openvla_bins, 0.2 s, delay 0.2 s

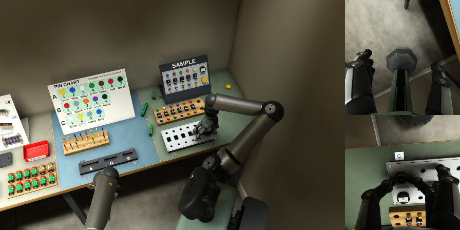R 198 96 1774, -1 61 79, -95 24 -19, 19, tips 0 -21 145, 23 79 145, 0 16 146, -23 79 145. L -285 406 1488, 0 60 80, 38 -74 55, 126, tips 0 76 145, 23 -74 147, 0 -74 147, -23 -74 147. Base. Camera 2385, 0 -59 -80

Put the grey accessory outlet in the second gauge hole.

128 128 128 128 128 128 59 128 127 128 128 128 128 128 128 128 128 128 128 128 128 128 128 128 128 255 128 128 128 128 128 128 128 128 128 128 128 128 128 128 128
